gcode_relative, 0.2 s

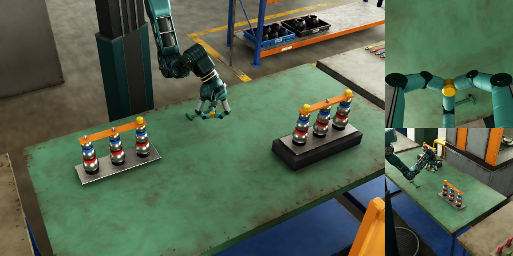R 503 -185 940, 0 0 -100, -99 -12 0, 17, tips 0 -15 135, 15 8 135, -15 9 135. Base. Camera 1148 -1167 1806, -47 63 -62, 80 60 0

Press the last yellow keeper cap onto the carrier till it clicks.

G91 G1 X-4.8 Y-47.3 Z11.7 A-0.1 B-0.1 C-5.2 S2.0
